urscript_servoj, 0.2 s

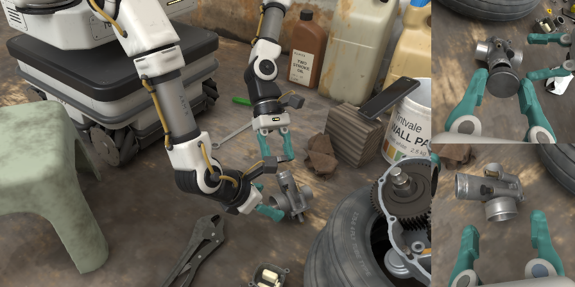R joints 4 89 -3 64 -92 -46 -143, 563 -99 66, 33 66 -67, 89 -45 -1, 66. L joints 36 102 54 94 8 -24 92, 529 -4 105, 59 -46 -66, -52 -84 13, 38. Torso joints 43. Camera 795 -548 600, -50 61 -61, 78 63 -1
servoj([0.0760, 1.5600, -0.0510, 1.1213, -1.6068, -0.8067, -2.5023]) # right
rq_move(21) # right
servoj([0.6278, 1.7781, 0.9432, 1.6480, 0.1476, -0.4268, 1.6069]) # left
rq_move(120) # left
set_torso([0.043])

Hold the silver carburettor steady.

servoj([0.0514, 1.6414, -0.0433, 1.0146, -1.6007, -0.7867, -2.4799]) # right
rq_move(53) # right
rq_move(154) # left
